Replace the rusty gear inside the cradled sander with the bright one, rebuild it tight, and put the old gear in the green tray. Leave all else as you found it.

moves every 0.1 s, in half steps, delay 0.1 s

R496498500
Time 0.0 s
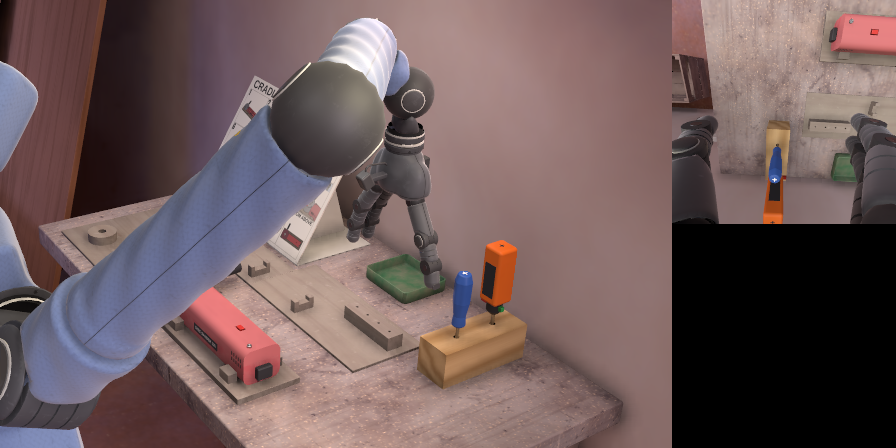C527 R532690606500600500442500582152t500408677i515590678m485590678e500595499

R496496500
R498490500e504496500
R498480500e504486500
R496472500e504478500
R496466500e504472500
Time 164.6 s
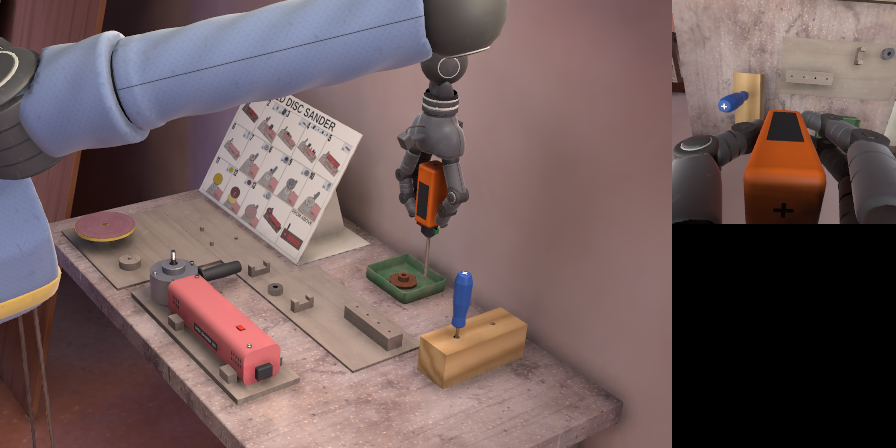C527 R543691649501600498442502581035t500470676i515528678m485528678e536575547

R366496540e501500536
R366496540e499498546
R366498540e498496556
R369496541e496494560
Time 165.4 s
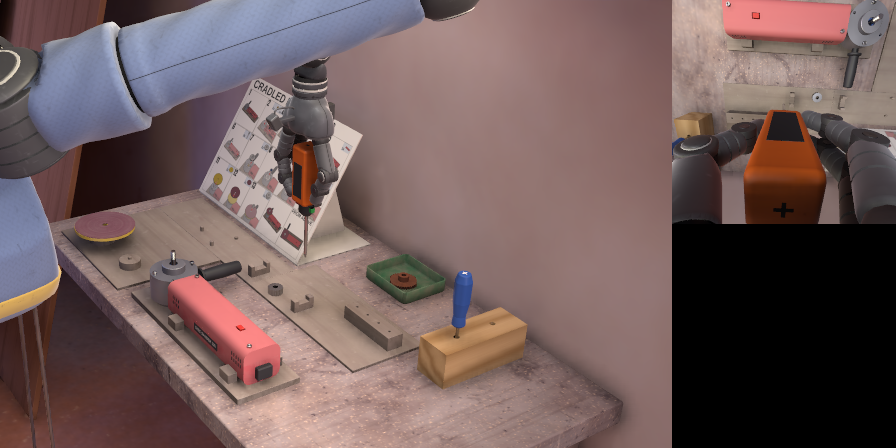C527 R489691665501600499443501582035t500470676i515528678m485528678e533570574

R368498539e478498592
R368496539e475496594
R368496539e467496601
R372498539e463502603
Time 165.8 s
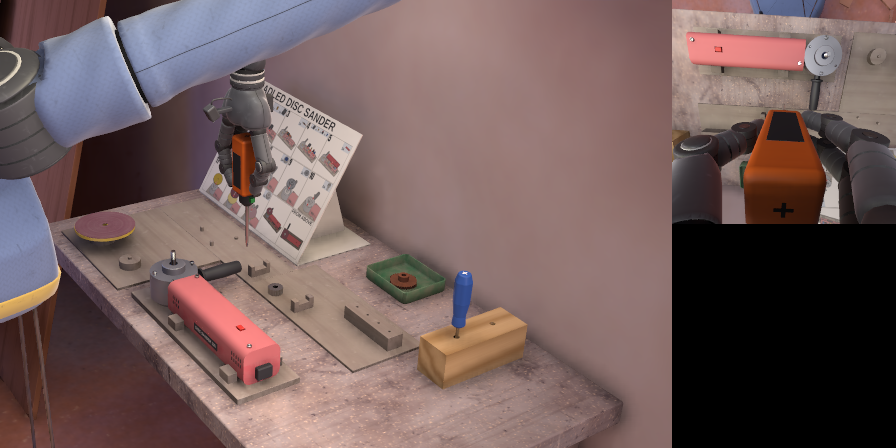C527 R465691672501600499443501582035t500470676i515528678m485528678e528569590

R380512537e465510599
R400528529e468522586
R441540516e484532555
R478544506
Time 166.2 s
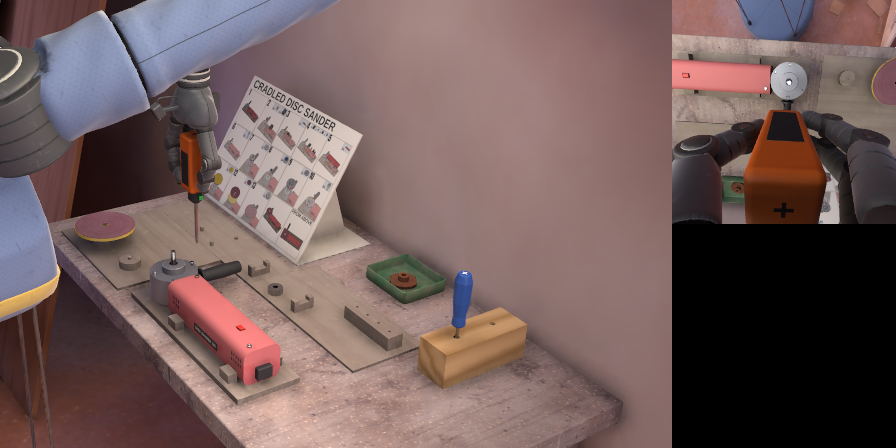C527 R442697678501600499443501582035t500470676i515528678m485528678e518571615

R498528498502500502500
R500508498
hold
hold
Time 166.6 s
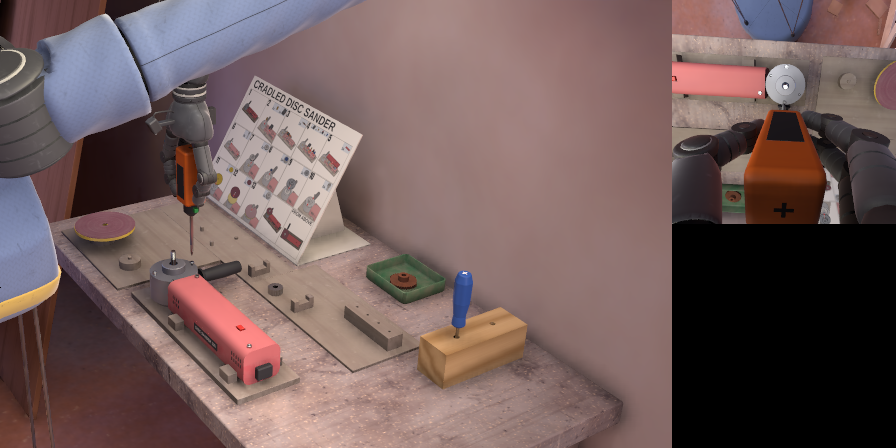C527 R442701678500600500443500582035t500470676i515528678m485528678e519574615

hold
hold
R498498500
R498498500
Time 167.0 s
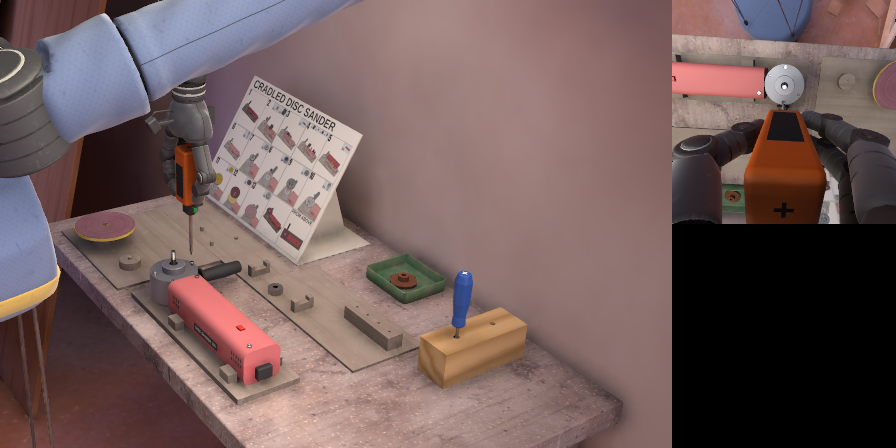C527 R442701678500600500443500582035t500470676i515528678m485528678e519575615

hold
hold
R496498500
R498510502
R498520502
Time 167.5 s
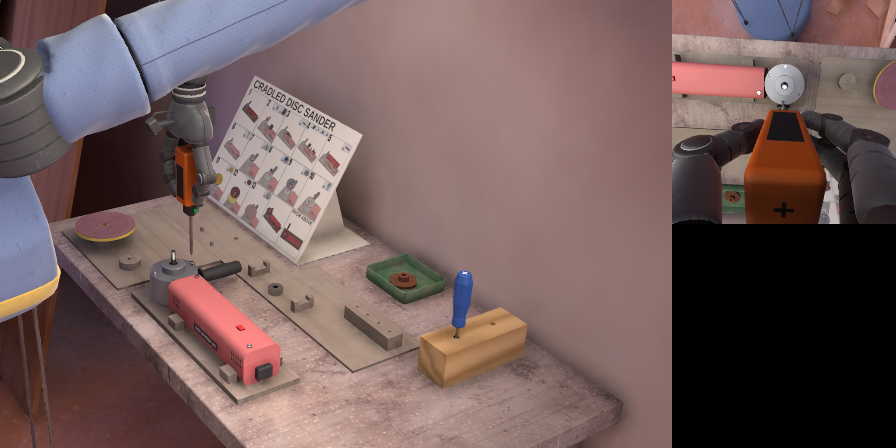C527 R442702679500600500443500582035t500470676i515528678m485528678e519576616

R498520500
R498512500
R496508500
R496508498
